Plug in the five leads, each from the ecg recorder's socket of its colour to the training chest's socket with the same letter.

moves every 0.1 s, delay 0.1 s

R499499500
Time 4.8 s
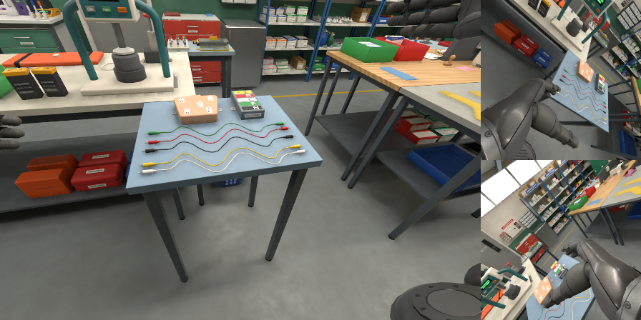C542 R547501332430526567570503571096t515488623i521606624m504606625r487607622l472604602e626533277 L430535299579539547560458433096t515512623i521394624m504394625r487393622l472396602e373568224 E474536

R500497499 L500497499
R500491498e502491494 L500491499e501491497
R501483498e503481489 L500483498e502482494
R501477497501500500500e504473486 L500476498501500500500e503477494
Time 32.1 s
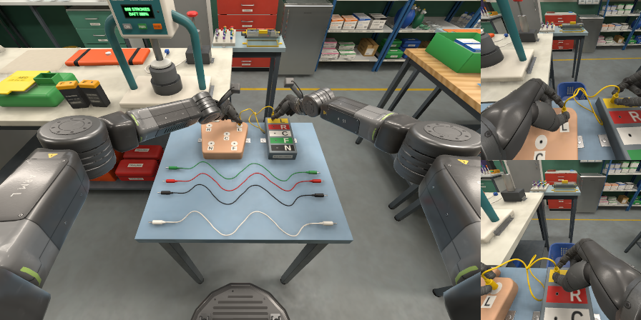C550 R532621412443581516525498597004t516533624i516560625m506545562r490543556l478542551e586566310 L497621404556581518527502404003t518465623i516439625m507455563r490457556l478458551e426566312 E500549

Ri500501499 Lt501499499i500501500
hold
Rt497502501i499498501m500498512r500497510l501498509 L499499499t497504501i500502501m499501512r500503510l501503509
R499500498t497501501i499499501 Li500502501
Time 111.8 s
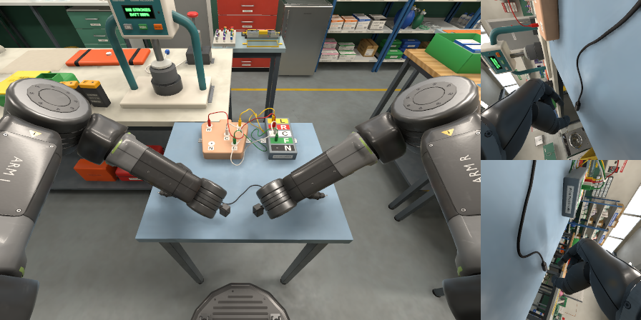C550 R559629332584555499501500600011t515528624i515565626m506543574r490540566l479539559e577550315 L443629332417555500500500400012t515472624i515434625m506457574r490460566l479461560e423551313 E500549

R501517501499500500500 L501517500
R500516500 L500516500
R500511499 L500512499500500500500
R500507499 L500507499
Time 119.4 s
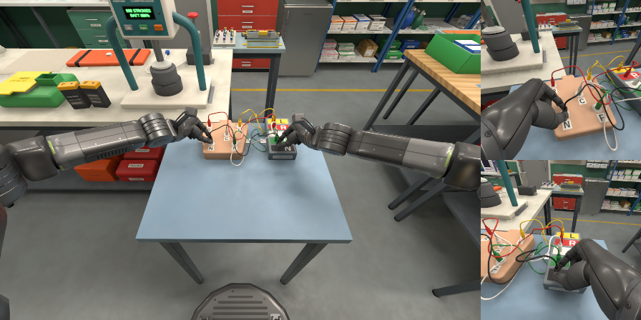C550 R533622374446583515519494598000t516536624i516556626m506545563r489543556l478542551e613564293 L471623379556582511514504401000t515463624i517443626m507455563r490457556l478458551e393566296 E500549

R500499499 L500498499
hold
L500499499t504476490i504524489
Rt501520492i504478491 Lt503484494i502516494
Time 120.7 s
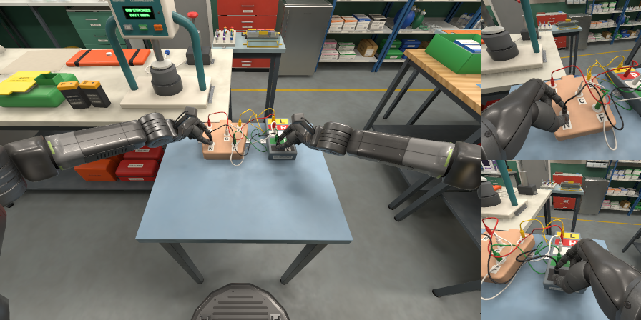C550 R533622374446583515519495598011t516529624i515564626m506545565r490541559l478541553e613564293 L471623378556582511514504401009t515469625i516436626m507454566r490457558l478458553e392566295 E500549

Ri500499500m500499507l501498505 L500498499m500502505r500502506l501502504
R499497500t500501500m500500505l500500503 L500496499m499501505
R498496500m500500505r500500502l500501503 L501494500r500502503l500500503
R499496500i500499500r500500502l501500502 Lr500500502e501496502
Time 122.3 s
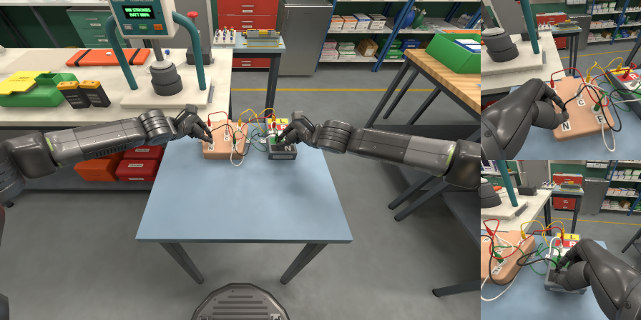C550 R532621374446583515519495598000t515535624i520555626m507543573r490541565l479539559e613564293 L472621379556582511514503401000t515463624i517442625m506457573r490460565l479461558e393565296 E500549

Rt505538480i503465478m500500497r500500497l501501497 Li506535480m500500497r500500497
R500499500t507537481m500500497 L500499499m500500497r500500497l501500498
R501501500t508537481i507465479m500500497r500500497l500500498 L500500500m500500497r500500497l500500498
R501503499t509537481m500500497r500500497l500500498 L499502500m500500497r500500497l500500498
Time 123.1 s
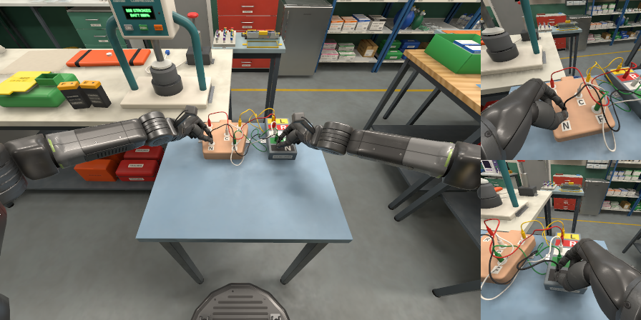C550 R533622375445582516518494598000t514536624i517555625m507544566r490541558l478541553e613565294 L472622380556582511513505401000t516461624i516442625m506456566r491460558l479460553e393566296 E500549

R502518498m500501498r500501498l500501498 L499516498m500499498r499499499
R501516498t504536481i507464478 L499515499
hold
R500512497 L499511499t503466482m500499499r500499499l500499499
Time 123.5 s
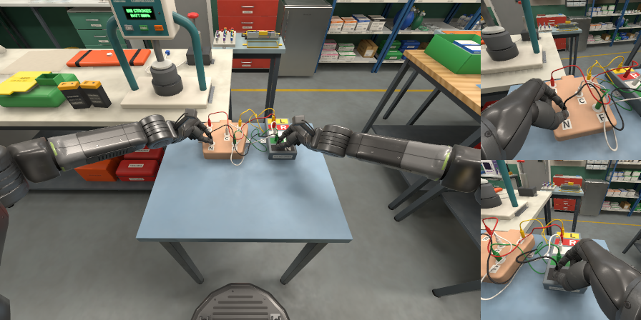C550 R533623375445582516519493598000t517536624i517556625m507545563r490542556l478542551e613566294 L471623380557582512513505401000t517461624i516442625m506455563r490459557l478460552e393567296 E500549

R500507498 L500507499
R499502499 L501502500
R499500499e499493503 L501500501
R499498500e499494502 L501498501e502494503
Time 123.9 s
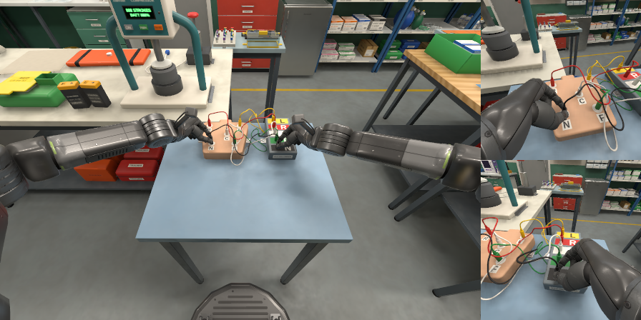C550 R533623374445582515519494598000t515536624i516556625m507545563r490542556l478542551e613565293 L472623379556582511514504401000t516462624i516442625m506455563r490458556l478459551e393567296 E500549

hold
Rt505530486i506469484m500501499r500502499
Rt504522491i504477489m500501498r500501499l500500499 L501499499
Rt503517494i503482493r500501499
Rt502513496i502486495 Lt503472487i505527486r500499500
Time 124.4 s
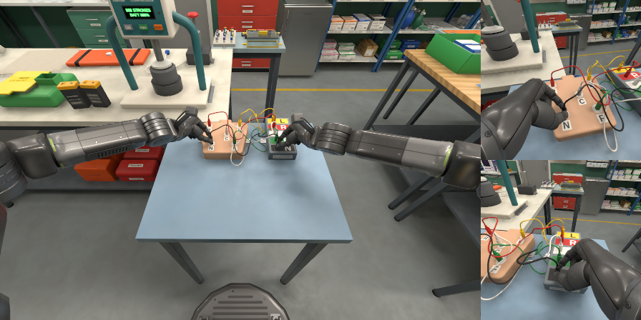C550 R533623374446583515519495598001t515535624i516556626m507546561r490543555l478542550e613564294 L472623379556582511514503401000t515462624i516442625m506455563r490458556l478459551e393565296 E500549

Rt501505499i501495499m500500501l500500501 Lt501490497i502510497
Rt500500499i500501500 Lt500501500i500499500r500501500
Rt500500499 Lt500501500r500501500
Rt500499499i499501499 Lt500501500i499499500
Rt500499500i499502500 Lt500501500i499498500
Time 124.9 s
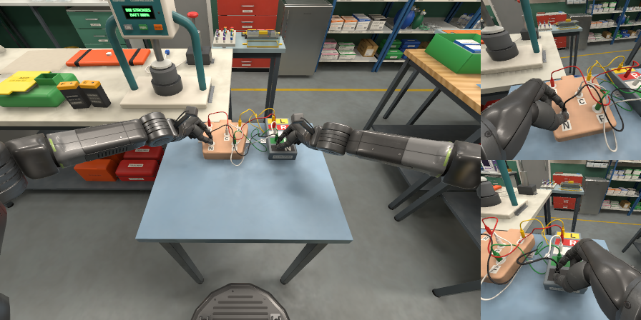C550 R533623374446583515519495598004t515533624i516558626m507546563r490543555l477542551e613564294 L472623379556582511514504401002t515465624i516440625m506455563r490458556l478459551e393565296 E500549

Rt500496500i499506499m500499501r500499502l501500501 Lt500506500i499494500m500500502r500500501l500501501
Rt500493501i499508500m500499503r500497503l501498503 Lt500508500i499493500m500499504r500502503
Rt501496501i500505500m500498507r500499505l501498506 Li500496500m500501505r500501506l501502505
Ri500502500m500499504r500499504l500499503 Lt500502500m500502507r500501504l501501504
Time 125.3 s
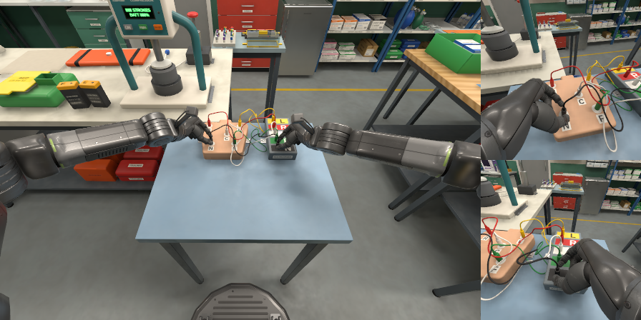C550 R532623374446583515519495598012t515528624i515565626m507544566r490541558l478540554e613564293 L472623379556582511514504401013t515472624i515434626m506455566r490460559l478460553e393565296 E500549

R500498498m499499507r500499507l501498503 L499498499i500501500m500501504r500500503
R502495498r500499505l501499503 L497495498m500499503r500500502l500500504
R506489496m500500505r500500504l501499503 L493489497m500500502r500500502
R513480491500501500500 L487480492500499500500m500500502r500500502l500500503
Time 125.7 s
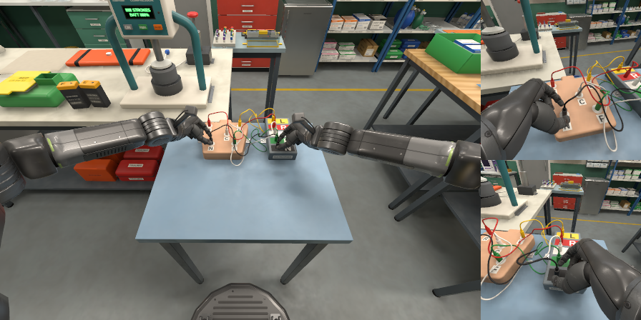C550 R533622374446583515519494598011t515528625i515565625m506543572r490540564l479539558e613564293 L471622379556582511513504401012t515472624i515434626m507455571r490460563l479461557e393565296 E500549

R517473484500503500500r500500501l500500501 L481473486500497500500m500500502r500500502
R519471477500508501500 L480471478500491500500m500500502r500500502
R518473471499513501500 L481474472499485499500r500500502
R515478469498516501500 L484479469499482499500
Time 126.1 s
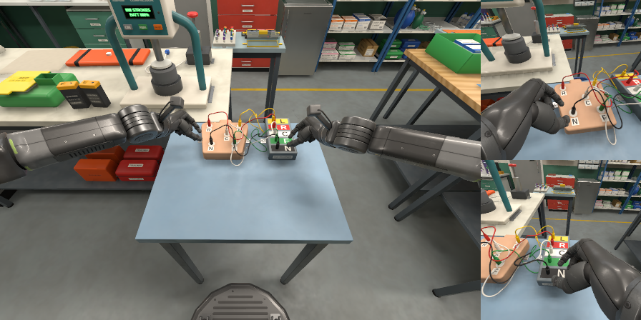C550 R541611367447582519527495596011t515528625i515565625m507543574r490540566l479539559e620559286 L464611372554582516523504403012t515472624i515435626m507456573r490460565l478461559e385561289 E500549

R513482469498517501500 L486482468499481499500e487496485
R512484469499516501500 L487483469499481499500e491494489
R512484470499516501500 L488484470499482499500l500500501
R511485472499516501500 L490485472499482500500
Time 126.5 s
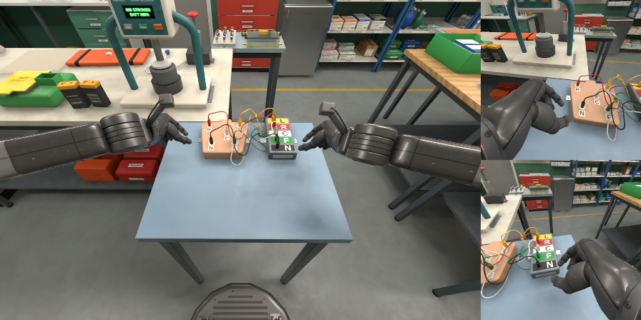C550 R547603354451582531549497587011t515528625i515565625m507543574r490540566l479539559e626557279 L457603360550582529548502413012t515472624i515435626m507456574r490460566l478461559e379559282 E500549

R509487475498516501500e500493499 L491487475499481500500
R506490482498514501500 L494490482499484499500
R503494489499512500500 L496494489499487499500
R501498495499507500500 L498497495499493500500
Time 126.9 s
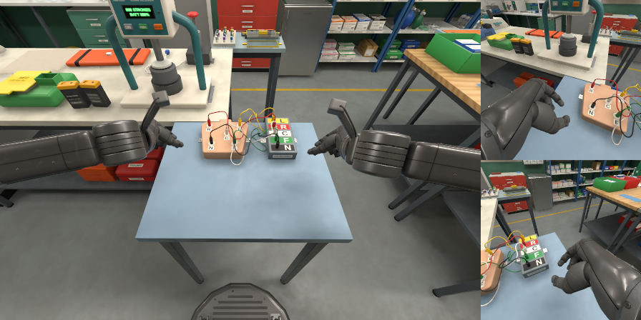C550 R551598345458582540569499573011t515528625i515565625m507543574r490540566l479539559e627555278 L453598351541582541570500429012t515472624i515435626m507456574r490460566l478461560e379558283 E500549

hold
L501500499
L501500499500500500500
hold
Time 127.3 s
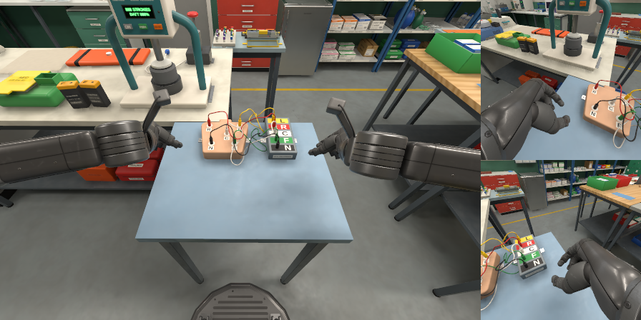C550 R551598345459582540570500571011t515528625i515565625m507543574r490540566l479539559e626555278 L453598350540582541571500430012t515472624i515435626m507456574r490460566l478461560e379558283 E500549

L502500500
R500499500 L510503504499504501500
L521507508499508502500
L531512514498513504500e519501521
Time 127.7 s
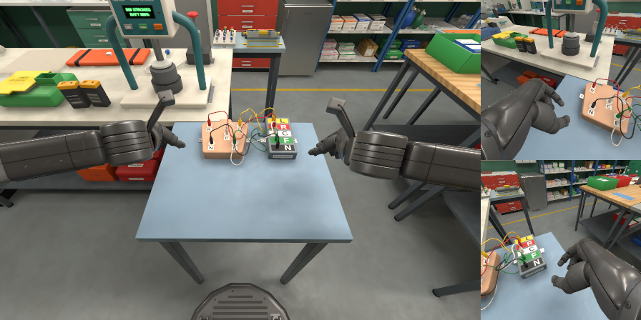C550 R551598345459582540570500571011t515528625i515565625m507543574r490540566l479539559e626555279 L458600352541583538567500426012t515472624i515435626m507456574r490460566l478461560e382559286 E500549

L537517519498516505500e523501524
L538519523498517505500
L536522523497517504500
L531524524497516504500
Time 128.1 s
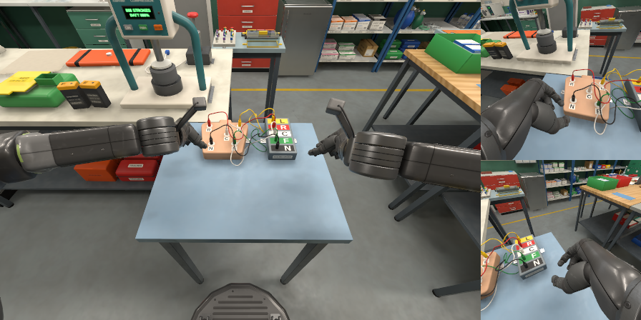C550 R551598345459582540570500571011t515528625i515565625m507543574r490540566l479539559e626555278 L471607360543587526550501414012t515472624i515435626m507456574r490460566l478461560e389560294 E500549

L526524524498515504500
L521521522499513503500
L518518522499510503500e522503514
L515514521499506502500e520501512
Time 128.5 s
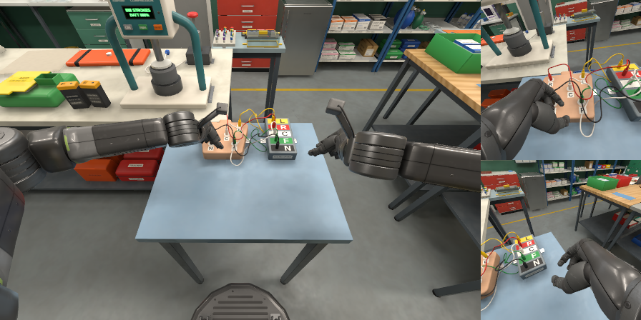C550 R551598345459582540570500571011t515528625i515565625m507543574r490540566l479539559e626555278 L483618371542590513530500405012t515472624i515435626m507456574r490460566l478461560e402564303 E500549

L513509520500504501500
L512506514
L511504509m499500501
L511502506
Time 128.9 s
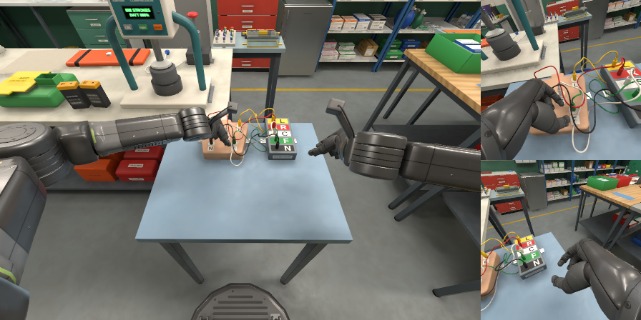C550 R551598345459582540570500571011t515528625i515565625m507543574r490540566l479539559e626555278 L489622378541590511527500404012t515472624i515435626m506456574r490460566l478461560e409565307 E500549

L510500504
L508499503r499500500
L506499501
hold
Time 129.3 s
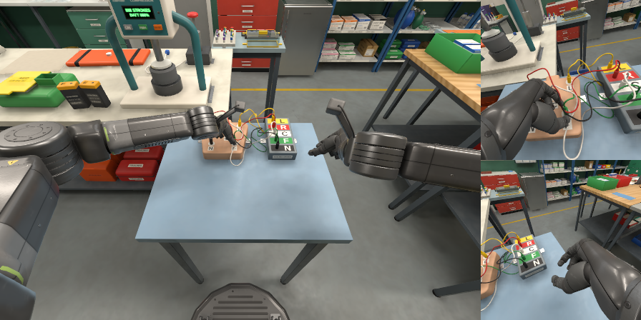C550 R551598345459582540570500571011t515528625i515565625m507543574r490540566l479539559e626555278 L492622379541590512527500404011t515472624i515435626m506456574r490460566l478461560e413566308 E500549

L501499500
Lt501500500
L500499499
Lr501500500
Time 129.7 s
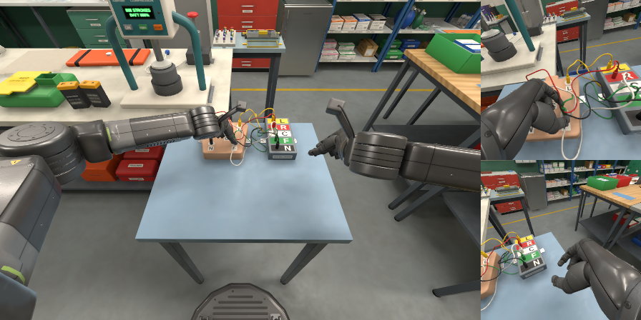C550 R551598345459582540570500571011t515528625i515565625m507543574r490540566l479539559e626555278 L493622379541590512527500404011t515472624i515435626m506456574r490460566l478461560e413566308 E500549

hold
hold
L499500499t500497500i500503500
L499501500t500495500i500505500
Li500506500
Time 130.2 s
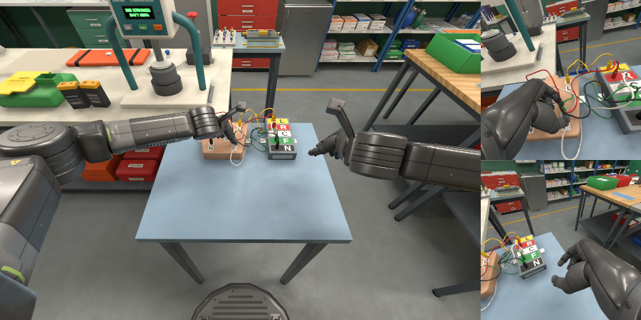C550 R551598345459582540570500571011t515528625i515565625m507543574r490540566l479539559e626555278 L493623380541590512527500404009t515470625i515437626m506456574r490460566l478461560e413566308 E500549

Lt500495500i501506500
Lt500495500i501506500
Lt500494500i501506500
Lt500494500i500502500
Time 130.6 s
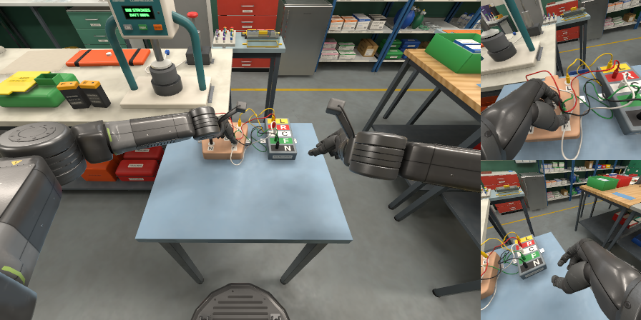C550 R551598345459582540570500571011t515528625i515565625m507543574r490540566l479539559e626555278 L493623380541590512527500404003t515467625i516442626m506456574r490460566l478461560e413566308 E500549

Lt501484495i502516494m501500499r500500499l501500499
Lt504469486i506531485m501500497r500500497l501500497
Lt506459478i509541476
Lm500500497r500500497l501500497
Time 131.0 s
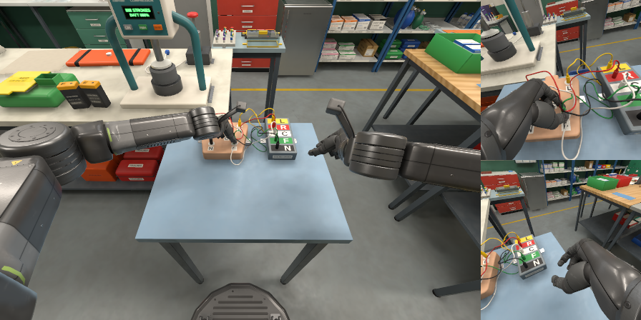C550 R551598345459582540570500571011t515528625i515565625m507543574r490540566l479539559e626555278 L493623380541590512527500404000t515464625i516444626m507456573r491460564l479461558e413566308 E500549

L499500498m500500497r500500497l500500498
L498502498m500500497l500500498
L498506497m500500497r500500497l500500498
L497509497
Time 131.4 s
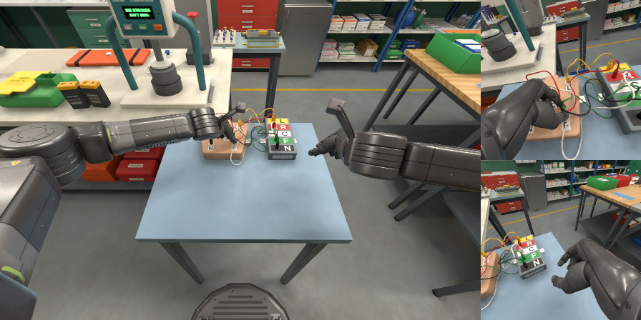C550 R551598345459582540570500571011t515528625i515565625m507543574r490540566l479539559e626555278 L493623379541590512527501404000t515463625i516443626m507456569r491460561l479460555e413567308 E500549

L497513497m500500497r499500497l500499498
L497513497e501504500
L497514497m500500497r500499498l500499498e501503500
L497515497
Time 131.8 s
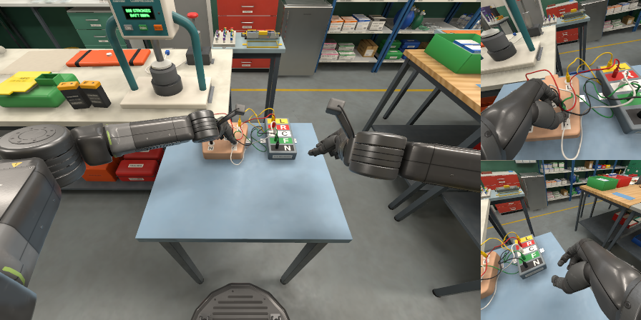C550 R551598345459582540570500571011t515528625i515565625m507543574r490540566l479539559e626555279 L493624380542590513527502404000t516463624i516443626m507456566r490460558l478460553e412567309 E500549

Lm500499497r500499499l500499498
L497513498
L498509499
L499504499r500498499
L499501500
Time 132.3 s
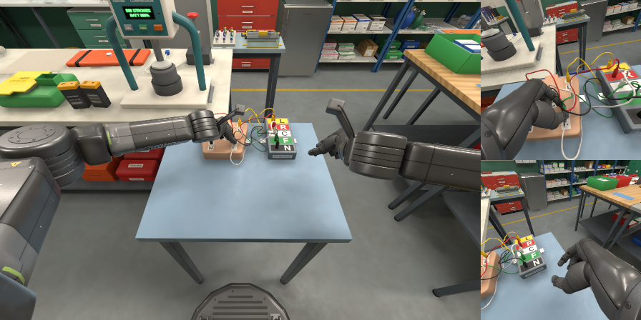C550 R551598345459582540570500571011t515528625i515565625m507543574r490540566l479539559e626555279 L492624380542590513526502404000t516463624i516443626m507455563r490459557l478458551e412567309 E500549

L500500500
hold
hold
Lt505465482i508537479m500500501l500500501
